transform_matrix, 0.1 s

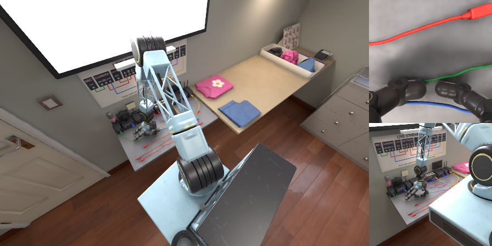R 611 -75 7, 5 10 -99, 50 86 11, 11, tips 0 -18 156, 30 125 157, 0 17 160, -30 125 157. Base. Camera -9 151 994, 41 -42 -81, -72 -69 0
matrix: -0.864 0.501 0.050 0.611 0.503 0.859 0.100 -0.075 0.007 0.111 -0.994 0.007; gripper: 0.011; thumb: 0.000 -0.018 0.156; index: 0.030 0.125 0.157; middle: 0.000 0.017 0.160; ring: -0.030 0.125 0.157
base: 0.000 0.000 0.000

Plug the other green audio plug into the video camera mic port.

matrix: -0.864 0.501 0.051 0.611 0.503 0.858 0.102 -0.074 0.007 0.114 -0.993 0.007; gripper: 0.012; thumb: 0.000 -0.019 0.158; index: 0.030 0.124 0.157; ring: -0.030 0.124 0.157
